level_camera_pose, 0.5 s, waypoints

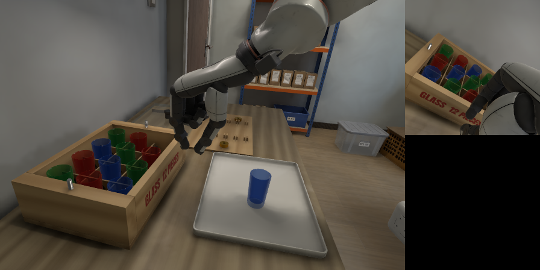R -8 228 448, -8 100 6, -93 -10 36, 0, tips 21 50 176, 23 83 178, 9 62 105, -14 57 94, -31 56 85. Base. Camera 376, 2 42 91, 100 -6 0
R498557362492600506407490536000t500500500i500500500m500500500r500500500l500500500 B500500500

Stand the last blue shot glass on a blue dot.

R528560360499600500401499510001t500501500m500500499
